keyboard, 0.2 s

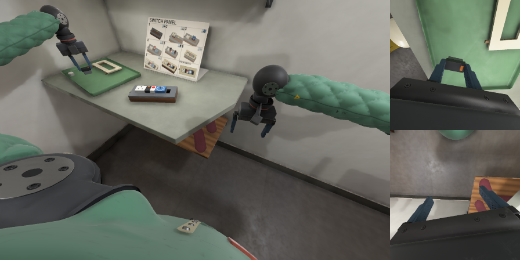R 211 391 344, 0 100 -2, -98 0 21, 110. L -617 308 748, 0 100 0, 81 0 58, 44. Base. Camera 1198, 0 74 67, 100 0 0

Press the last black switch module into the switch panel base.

L> d43 r12 s14 q5 x10
